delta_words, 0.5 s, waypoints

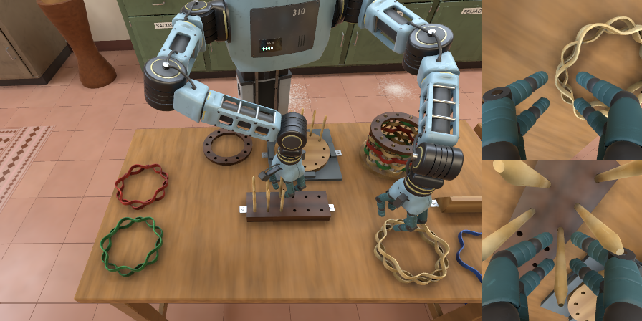R 93 675 469, 0 100 1, -57 -1 82, 19, tips 18 -18 131, 19 18 131, -19 17 131, -19 -17 131. L 363 665 361, 0 100 0, 50 0 -87, 31, tips 19 24 131, 19 -23 131, -19 -23 131, -19 23 131. Base. Camera 742, -4 76 65, 100 5 0

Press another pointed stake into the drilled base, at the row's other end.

R right 1 down 12 tipaway 0 open 1t500499500i500500500m500500500r500500500 L right 0 open 1t500500500i500500500m500500500r500500500 B500500500
